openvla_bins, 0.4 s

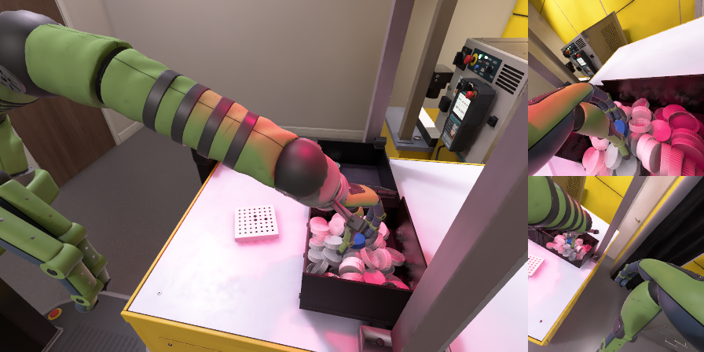R -206 83 221, 3 80 59, 98 10 -19, 118, tips 15 -28 141, 23 110 144, 6 110 144. L 177 125 509, 15 78 61, -83 44 -35, 51, tips 15 -7 146, 23 -74 144, 6 -74 144. Camera 468, -4 -81 -59

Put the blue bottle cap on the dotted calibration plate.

128 128 128 128 128 128 255 128 128 128 128 128 128 128 128 128 128 128 128 128 128 128 87 128 124 128 128 132 128 128 132 129
